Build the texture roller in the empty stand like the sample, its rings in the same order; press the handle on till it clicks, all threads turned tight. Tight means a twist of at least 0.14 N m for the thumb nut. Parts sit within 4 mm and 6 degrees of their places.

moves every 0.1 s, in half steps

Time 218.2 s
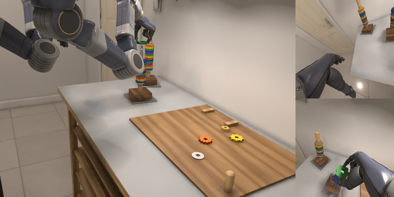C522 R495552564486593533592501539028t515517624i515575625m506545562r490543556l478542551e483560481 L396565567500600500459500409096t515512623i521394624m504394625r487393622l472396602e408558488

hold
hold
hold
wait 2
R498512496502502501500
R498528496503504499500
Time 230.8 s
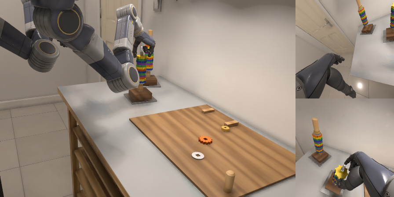C522 R496568562486593533592500540038t515510625i515583626m506544574r490541564l478539557e480570473 L396565567500600500459500409096t515512623i521394624m504394625r487393622l472396602e408558488

R528494433500504500500r500500502e513518459
R537500415500508500500l500500502
R543512409500514500500r500499501l500500501
R546526411500520500500
R548538412500524500500
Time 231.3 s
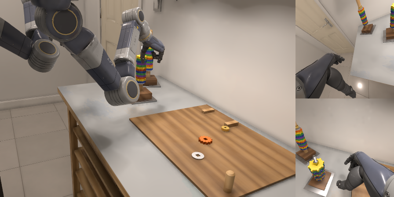C522 R507571540489593535596500530039t515510625i515583626m506544574r490540566l478539559e480579459 L396565567500600500459500409096t515512623i521394624m504394625r487393622l472396602e408558488

R549542415500528500500
R549542415500530500500
R549542415498528499500e469528451
R549542415498528499500e467524454
R548540417500528500500
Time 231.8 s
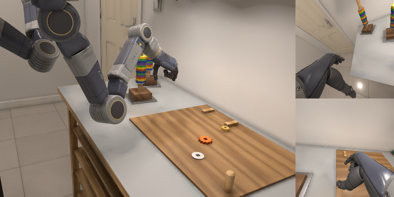C522 R522583516499593536600500503039t515510625i515583626m506544574r490540566l478539559e470588444 L396565567500600500459500409096t515512623i521394624m504394625r487393622l472396602e408558488

R548540417500528500500
R549542415500528500500
R549542415498528499500
R548542417498528499500
R549542418500528500500
